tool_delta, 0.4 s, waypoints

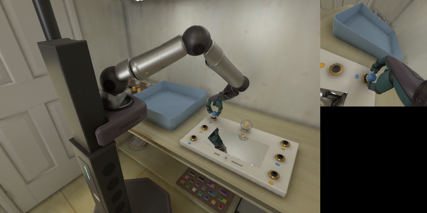R 280 529 831, 0 100 0, -59 0 81, 32, tips 15 24 124, 24 70 125, 6 70 125, -10 40 66, -22 39 59. Base. Camera 606, -3 49 87, 100 5 0

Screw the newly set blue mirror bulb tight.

R499498500499500383499t500500500i501500500m500500500r500500500l500500500 B500500500
